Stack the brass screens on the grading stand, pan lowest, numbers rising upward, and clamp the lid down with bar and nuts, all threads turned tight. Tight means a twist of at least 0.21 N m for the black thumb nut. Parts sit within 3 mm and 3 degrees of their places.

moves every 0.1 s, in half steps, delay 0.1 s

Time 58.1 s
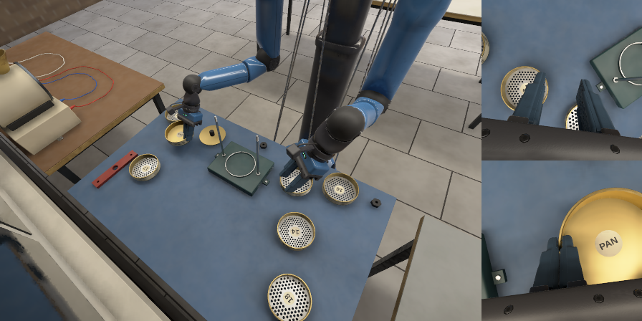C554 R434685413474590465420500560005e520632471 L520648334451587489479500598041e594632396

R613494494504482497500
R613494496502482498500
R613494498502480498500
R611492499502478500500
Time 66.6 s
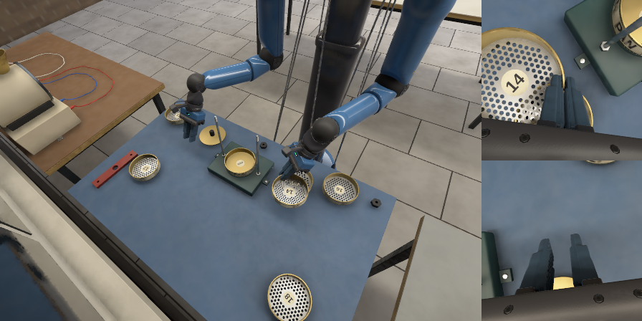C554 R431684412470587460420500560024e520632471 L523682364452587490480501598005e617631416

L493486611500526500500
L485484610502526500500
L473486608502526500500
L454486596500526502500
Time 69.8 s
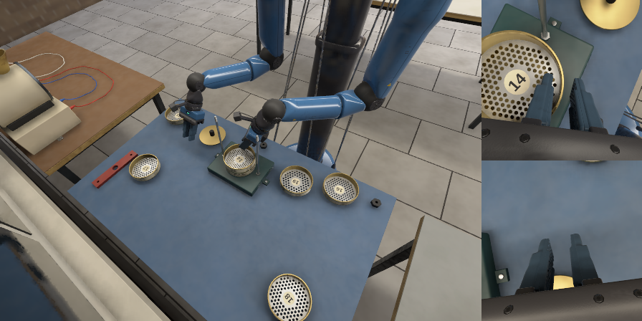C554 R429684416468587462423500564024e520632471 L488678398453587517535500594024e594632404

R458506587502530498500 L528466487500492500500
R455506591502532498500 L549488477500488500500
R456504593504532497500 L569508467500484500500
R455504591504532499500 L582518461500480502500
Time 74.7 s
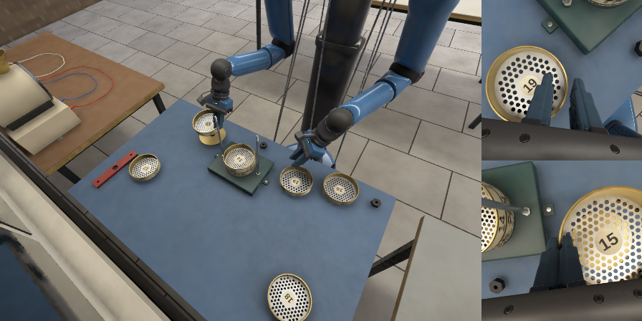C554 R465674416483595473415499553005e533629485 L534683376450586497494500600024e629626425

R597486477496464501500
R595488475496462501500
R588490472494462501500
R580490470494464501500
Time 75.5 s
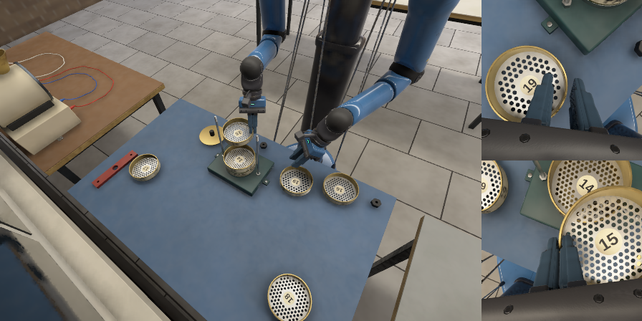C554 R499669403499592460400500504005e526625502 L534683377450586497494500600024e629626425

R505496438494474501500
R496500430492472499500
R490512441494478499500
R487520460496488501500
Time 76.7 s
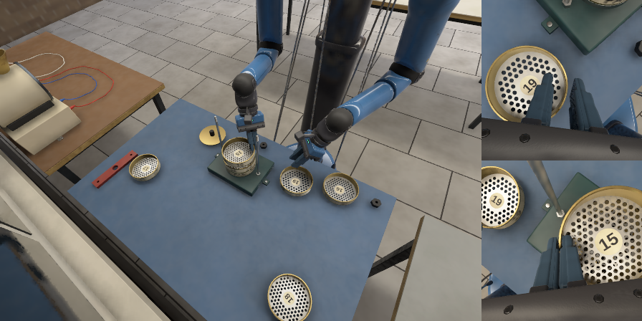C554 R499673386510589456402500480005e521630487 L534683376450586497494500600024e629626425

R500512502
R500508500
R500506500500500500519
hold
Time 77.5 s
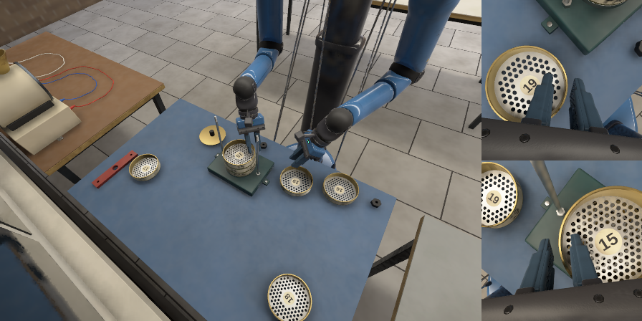C554 R499676387510589455402500480024e521630487 L534683377450586497494500600024e629626425

hold
hold
R498474500 L527502491499488496500
R496450503500502500500 L556504482499474494504
R484452513500506500500 L577506476501464494500
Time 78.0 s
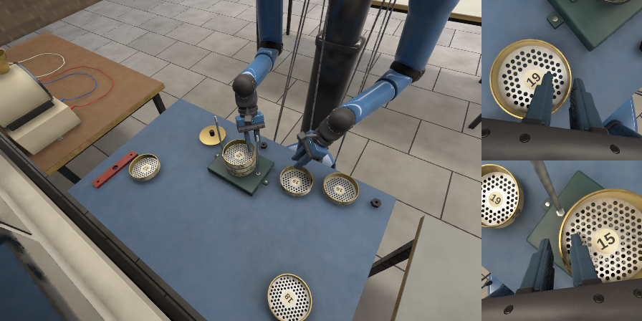C554 R498672387509589455402500480024e521630487 L538684375451587494488500599024e630626426

R468468524500510500500 L588508472503458491500
R446490538498516500500 L594510469503456491500
R426508550498522500500 L590508470503456491500
R412518552498526500500 L573506477503464491500
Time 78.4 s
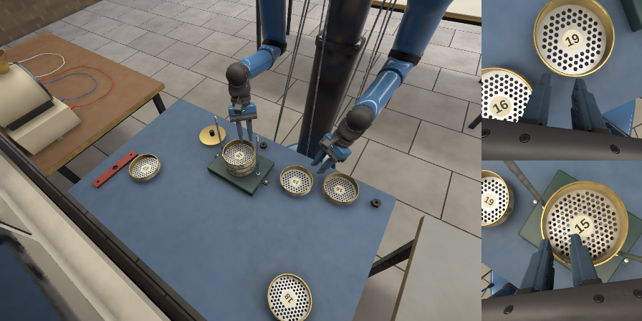C554 R489667393505589454401500490024e524630488 L558686369460590482458500591028e631621439

R405522549498528500500 L552506483501474494500
R401524540498528502500 L528504489499486496500
R397526526498528502500
R396526506500528502500
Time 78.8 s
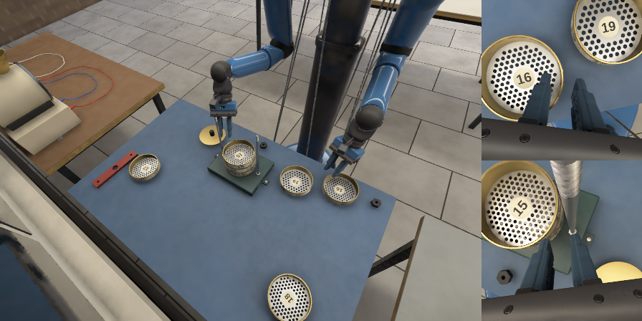C554 R466672404494587452401500513024e531630482 L567686366467591477444501583028e626618448

R393524491500528502500 L500500500500500500500
R392524476498526502500
R395524470498526502500
R398522463500526502500
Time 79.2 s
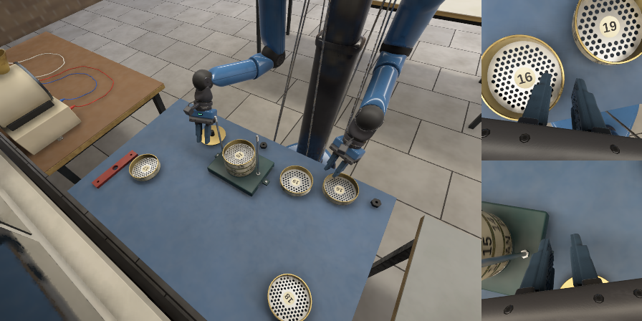C554 R446677400486587453404500530024e522632474 L567687366467591477444501583028e626618448

R400520461500524502500
R401518459500522502500
R406518460500522500500
R421514465498518500500
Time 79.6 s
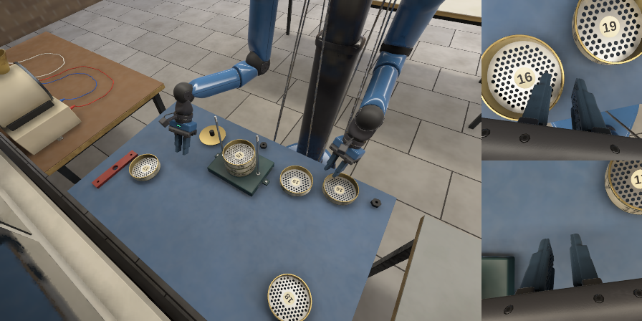C554 R421682391477587457412500548024e502632460 L567687366467591477444501583028e626618448

R443510474498514502500
R471504487
R493500495
hold
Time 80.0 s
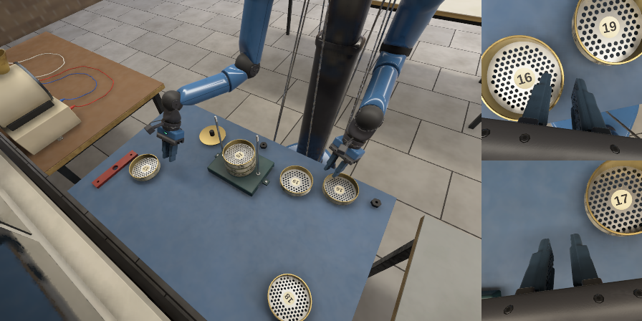C554 R413684388473587458415500553024e496630456 L567687366467591477444501583028e626618448

hold
L498512500
L496528501502498502500
L496536501
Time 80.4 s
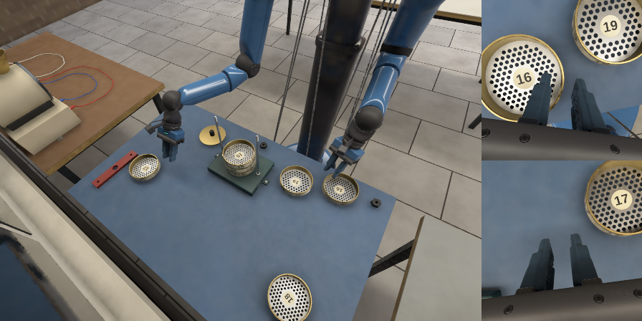C554 R414683388473586458415500553024e496630456 L567688366467591477444500583028e626618447

L498538500
L500532502
L500520500
L500510500
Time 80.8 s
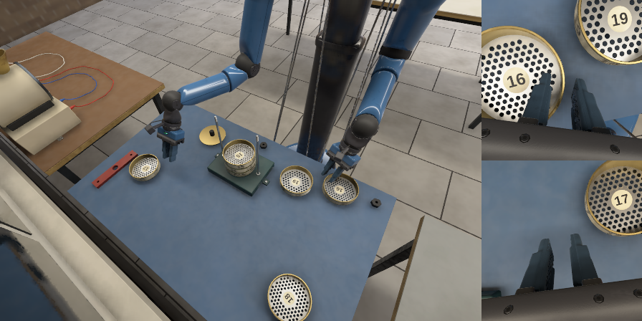C554 R414684388473586458415500553024e496630456 L567696366466591477443499582028e625620446

hold
hold
L500498500500500500472
hold
hold
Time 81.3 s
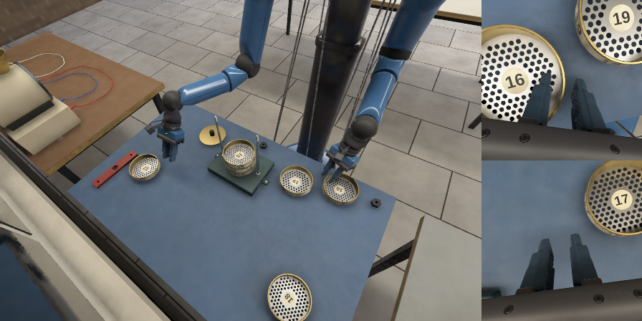C554 R414684388473586458415500553024e496630456 L566697366466591477443500582028e625620445

hold
hold
hold
L500496500
L498476502500502500500
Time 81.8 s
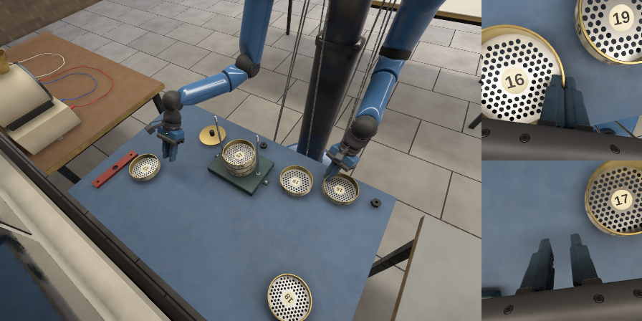C554 R414684388473586458415500553024e496630456 L566697366466591477443499582005e625620445

L493454505500504500500
L475444519498514500500
L456444536498524500500
L444450549500530500500
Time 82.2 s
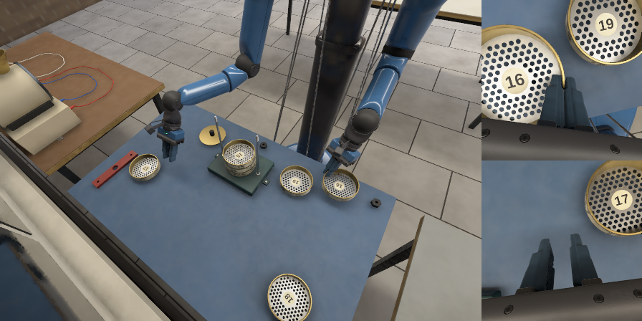C554 R414684388473586458415500553024e496630456 L564689368465591479447500585005e629619445

L436458552500534500500
L431464555500536500500
R498500500 L429466557500538502500
L429464559500538502500
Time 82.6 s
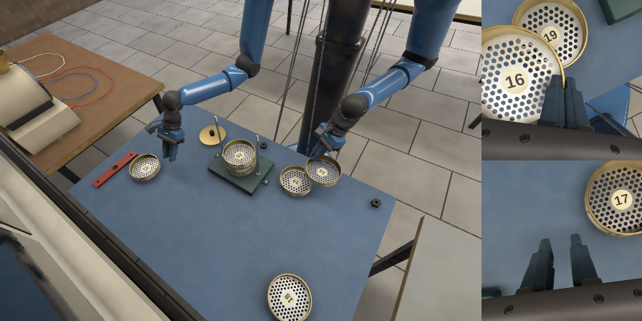C554 R414683388473586458415500553024e496630456 L549678381461591489473500596005e640621426

L428464562500536502500
L421462561500536502500
L417462559500534500500
L414464556500530498500
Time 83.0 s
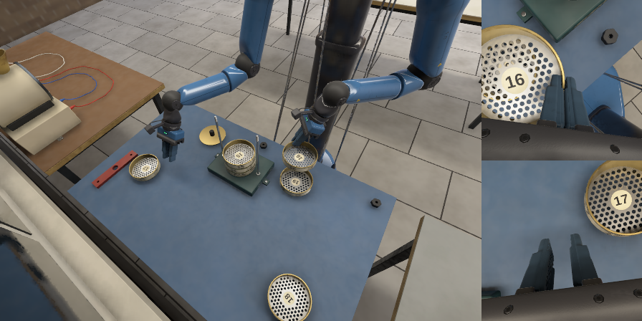C554 R413684388473586458415500553024e496630456 L535671393458591499497500600005e636625415

L411468550502528498500
L406470543502524498500
L404472533500522498500
L403476515498520498500
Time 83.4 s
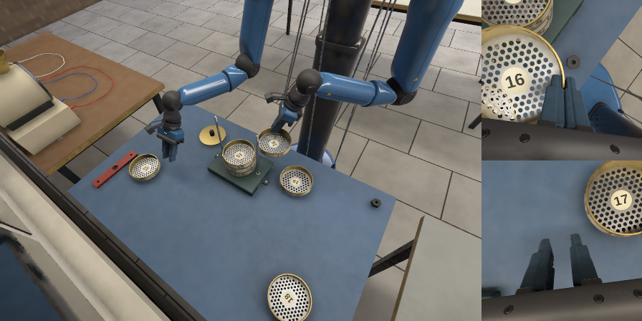C554 R413684388473586458415500553024e496630456 L515665404461592508517499598005e615632406

L406482498500516500500
L417492476500514502500
L430502462499512504500
L453516464501508504500
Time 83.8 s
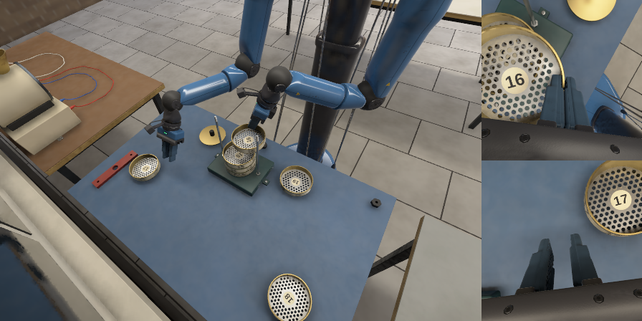C554 R413684388473586458415500553024e496630456 L493662403463592513532499595005e589632404

L477524474501504504500
L492516487498502502500
hold
hold
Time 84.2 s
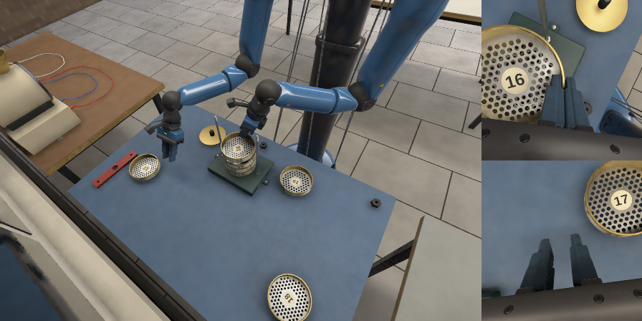C554 R413684388473586458415500553024e496630456 L488665398462591515535499594005e587631403

hold
L500506500
L502514502
L502516502
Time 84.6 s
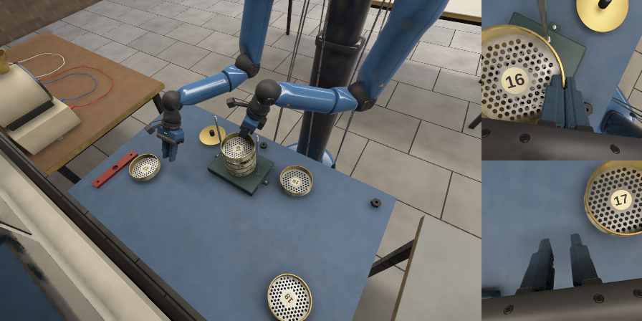C554 R413684388473586458415500553024e496630456 L488666398462591515535499594005e587632403

L500512500
L500506500
L500504500500500500519
hold
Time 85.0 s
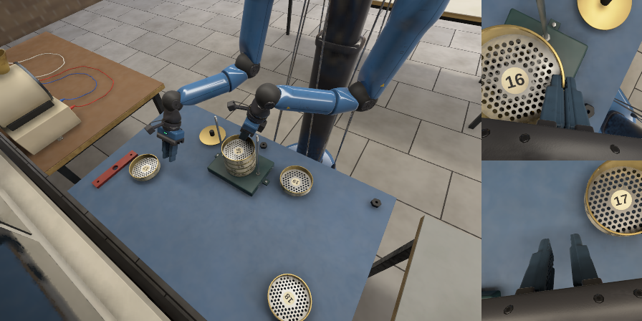C554 R413684388473586458415500553024e496630456 L488669399462591515535499594005e588632403

L500500500
hold
hold
hold
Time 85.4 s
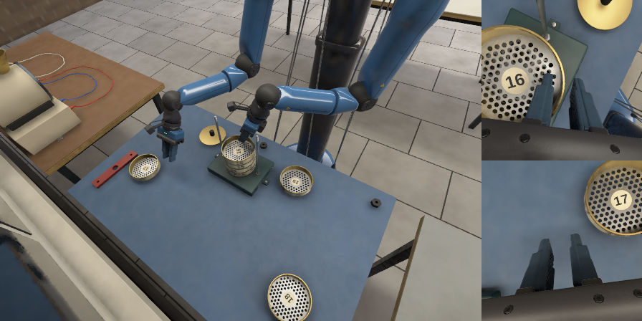C554 R413684388473586458415500553024e496630456 L488669399462591515535499594024e588632403

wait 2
R478502490500502500500 L502474500
R451504478498504500504 L504448497500498500500
R431506467494506503500 L512446490497492496500
R425508467494508503500 L527460481496486491500
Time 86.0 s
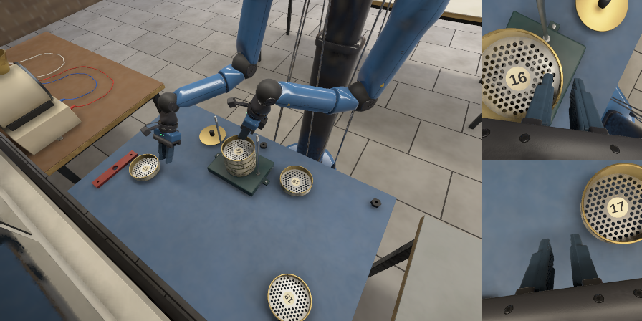C554 R408684385472586457416500554024e491629454 L489664398462591514534500594024e587631403

R434506471496506503500 L545476466498480488500
R454502480496504503500 L560492447498474486500
R478500490 L565504434498472490500
L564512426500474498500
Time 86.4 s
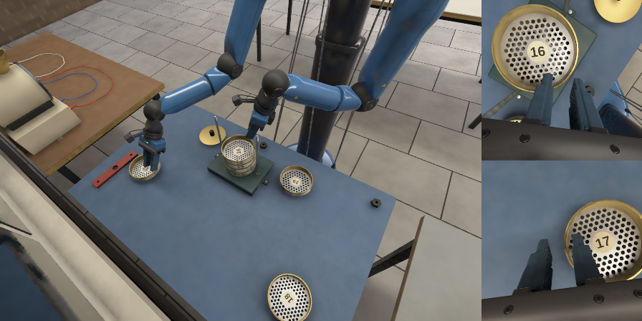C554 R394686379469584456418500558028e480623447 L497658391468594507520500598024e589632403

L554518417499476504500
L539522412499476506500
L520528409499476508500
L506532406498476511500
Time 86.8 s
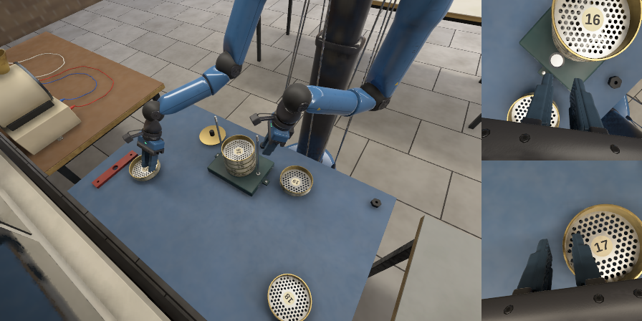C554 R394686379469584456419500558028e479623446 L510662370465594500499499600024e598633404

L491536404496478513500
L483536405496478513500
L483536405496478513500
L486534409496480513500
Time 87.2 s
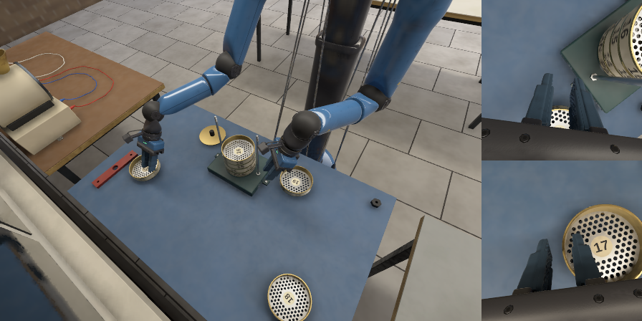C554 R394686379469584456419500558028e479623446 L508669352458591494484500599024e596632402

L489528427496484511500
L493520446495488509500
L495510472497492505500
L498502490
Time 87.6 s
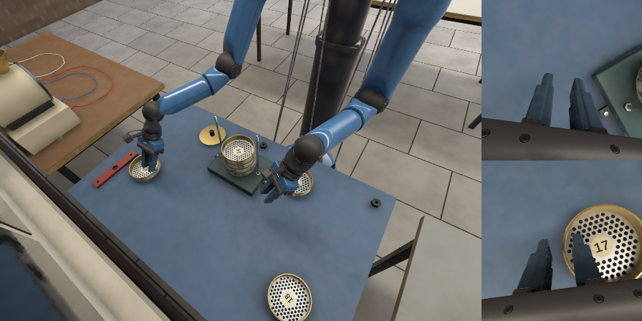C554 R394686379469584456419500558028e479623446 L506675336452587486472500596024e593632398

hold
hold
R500514500
R500528502
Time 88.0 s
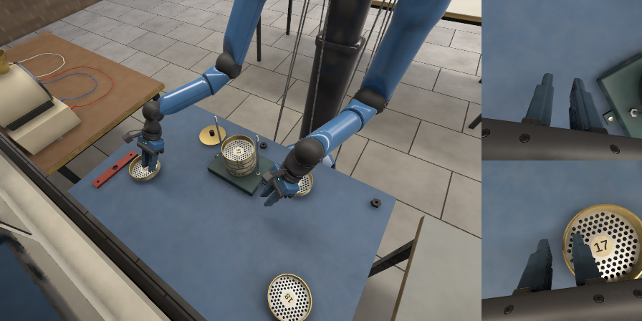C554 R394686379469584456419500558028e479623446 L506676335452586485471500596024e593632397

R500536502
R500540502500500502500
R500534502
R502522500
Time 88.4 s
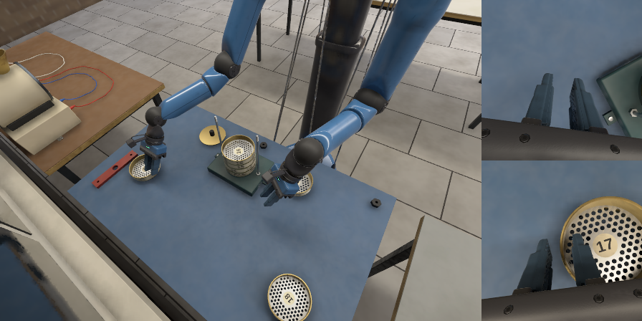C554 R394695379468584456419500558028e477622445 L506676335452586485471500596024e593632397

R500508500
hold
hold
R502500500500500500472
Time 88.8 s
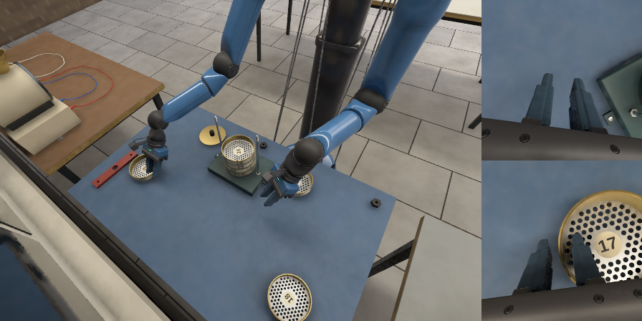C554 R394696379468584456419500558028e477622445 L506676335452586485471500596024e593632397

hold
hold
hold
hold
hold
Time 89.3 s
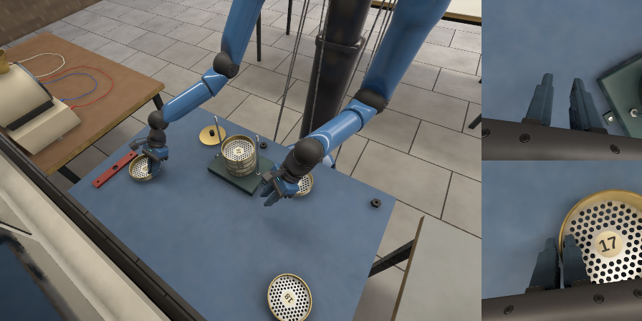C554 R394697379468584456419500558006e477622445 L506676335452586485471500596024e593632397

R500494502
R502472502
R508446499500498500500
R532426496502492500500
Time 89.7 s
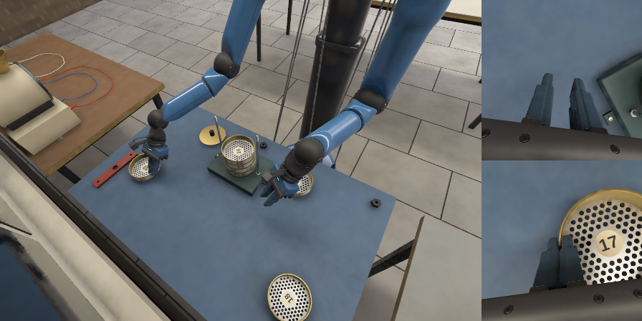C554 R394694379468584456419500558005e478622446 L506676335452586485471500596024e593632397

R554418495502486500500
R572420493502482500500
R582424492502480500500
R586430491502478498500
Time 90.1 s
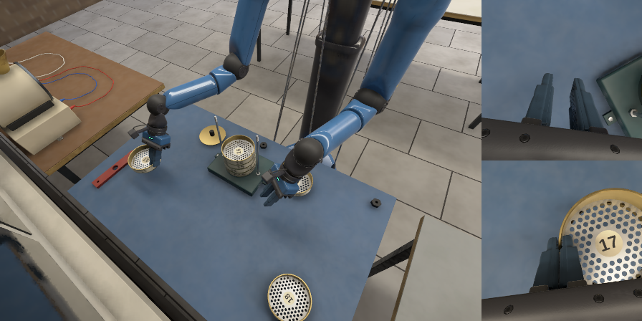C554 R407676378473585454413499549005e490628451 L506676335452586485471500596024e593632397

R586432491502476498500
R588434493504476499500
R590434494504476499500
R594438491502476498500
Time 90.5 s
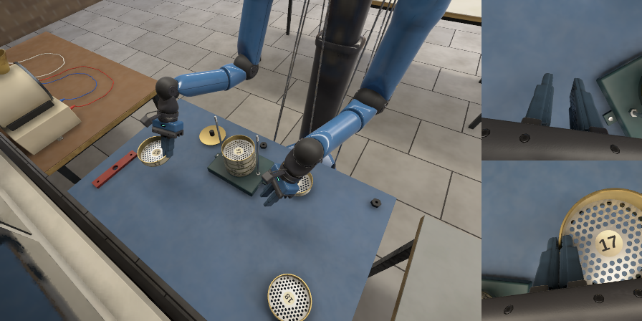C554 R423663377481586452407499536005e495630453 L506676335452586485471500596024e593632397

R596444491502476498500
R600452490502478500500
R604462490500478500500
R608474491498478500500
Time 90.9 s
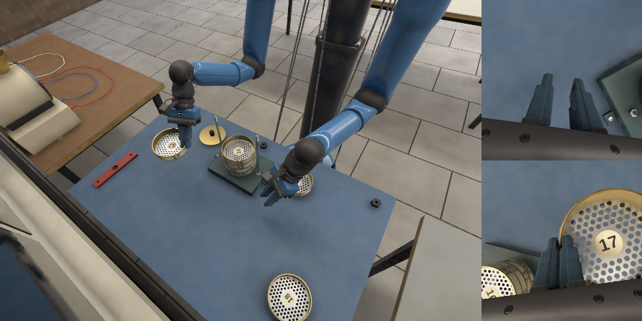C554 R447649375490587451402499518005e504631457 L506676335452586485471500596024e593632397

R610484493498480500500
R611494497498480498500
R613504504498480498500
R609514517496478499500
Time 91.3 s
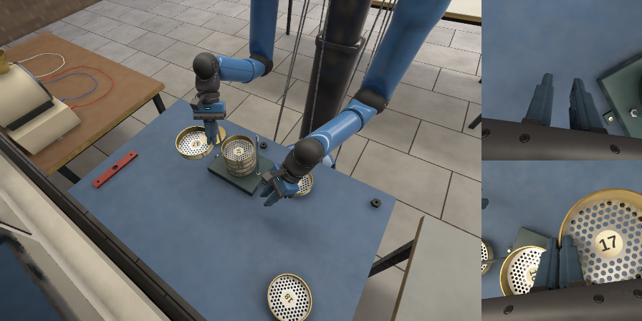C554 R471647374498586449400500503005e512633465 L506676335452586485471500596024e593632397

R603520531496478499500
R595530542496478501500
R582538548496478501500
R558540542498484498500
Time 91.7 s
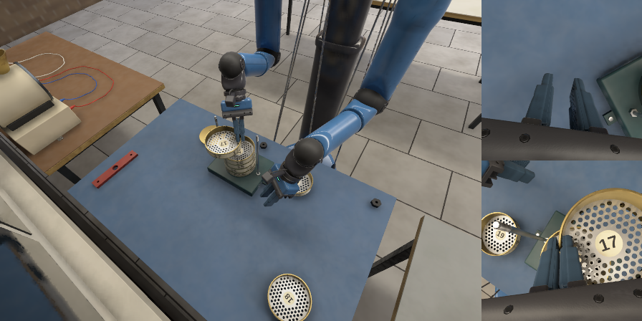C554 R490651379505585447401499489005e518632477 L506676335452586485471500596024e593632397

R534538529500490498500
R514524512
hold
R500500500
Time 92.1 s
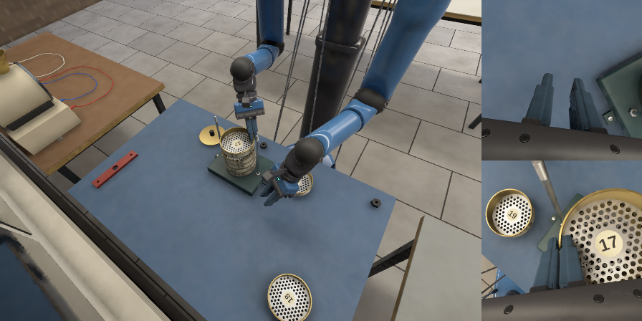C554 R499659386511584447402500480005e522630488 L506676335452586485471500596024e593632397

hold
R500500502498500502500
R501506504
R501512504498500500500
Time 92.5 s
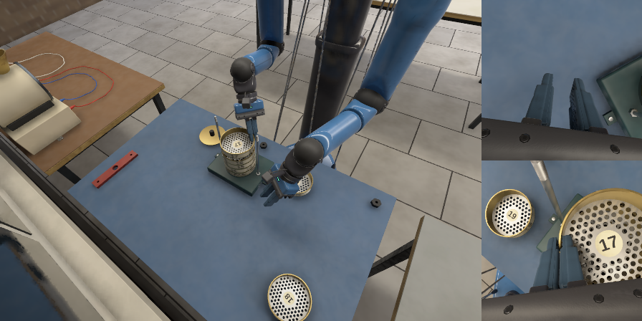C554 R499659386511584447402500480005e522630488 L506676335452586485471500596024e593632397

R498514502
R498512500
R500508500
R502504500500500500519
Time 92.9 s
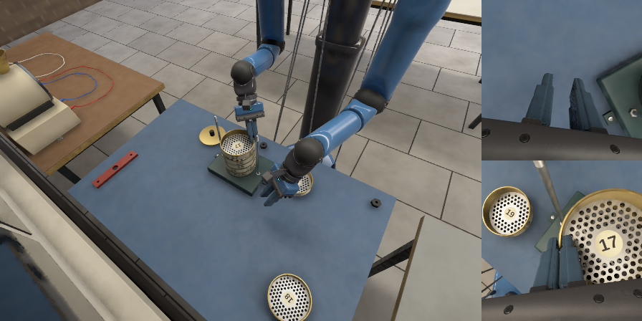C554 R499662386511584446402500480005e523630490 L506676335452586485471500596024e593632397

hold
R500500500
hold
hold
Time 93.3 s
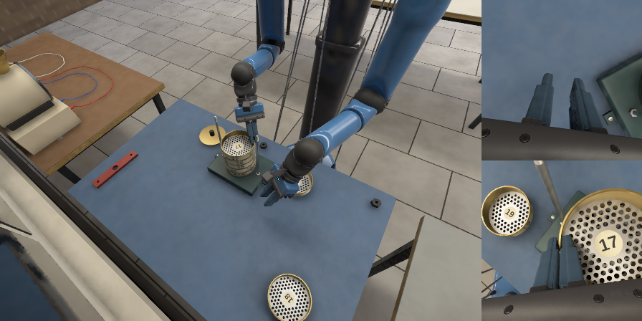C554 R499663386511584446402500480005e523630490 L506676335452586485471500596024e593632397

hold
hold
hold
R500474502 L501504473500496500500
R496452503500502500500 L502510445500492502504
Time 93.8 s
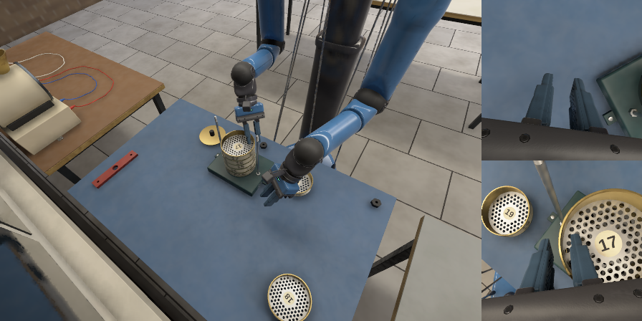C554 R499662386511584446402500480024e523630489 L506676334452586485470500595024e592632396

R486454511500506500500 L504514420498488502500
R473472521502512500500 L506516406498486502500
R453494535502520500500 L507516401498484502500
R435512546502526500500 L507516401498484502500
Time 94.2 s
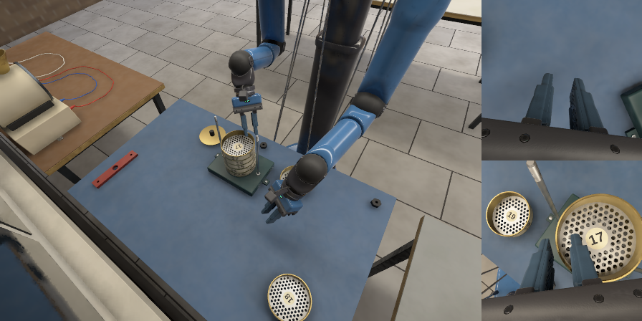C554 R496654389508584446401500485024e524630489 L506679319452586481463500593026e588630390

R422522550502530502500 L507516403498484502500
R413526548504532501500 L507516401498484502500
R408530541504534499500 L507516401498484502500
R402530534504534501500 L508516405498484500500
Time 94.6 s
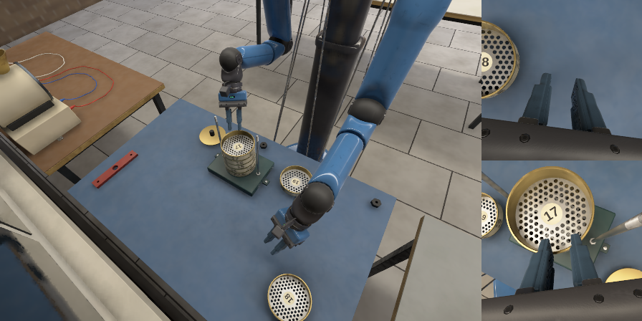C554 R480658399497585447400500506024e532628489 L508683297453585475452499588028e581626377

R401532528504534501500 L507514424498488500500
R403534523504534501500 L503508447498492500500
R403536523502534502500 L501502473498494500500
R403538523502532502500
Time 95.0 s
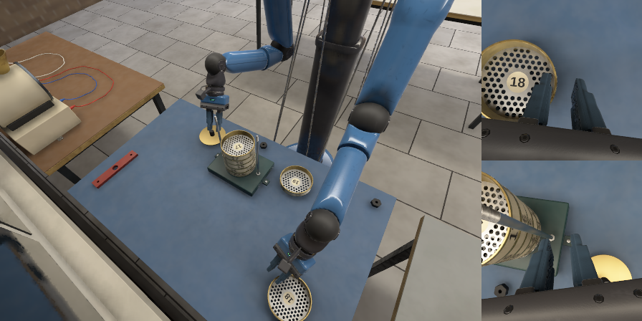C554 R456666406483586452406500534024e529631478 L509686279455584470444500583028e576619364

R405538523502532500500
R410536520502530500500
R426528517502526502500 L500500500
R446520514500518502500
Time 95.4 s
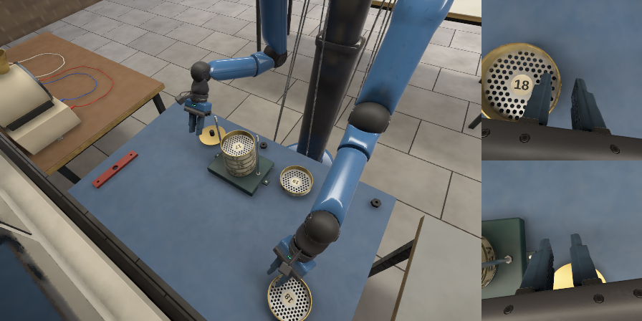C554 R438673410474587457415501553024e523632473 L509686279455584469443500582028e576619364

R471510507500510502500
hold
hold
hold
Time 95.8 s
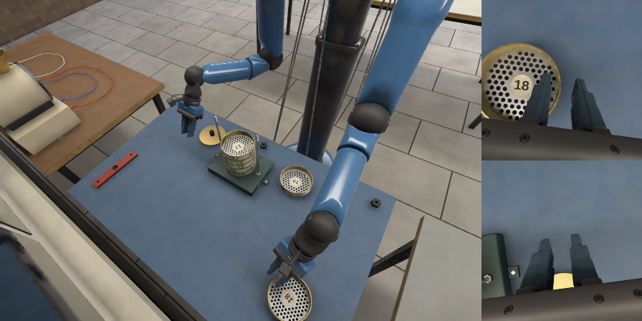C554 R431676412470587460420500560024e520632471 L509686279455584469443500582028e576619364

L500514500
L500530498
L500538500
L502538500
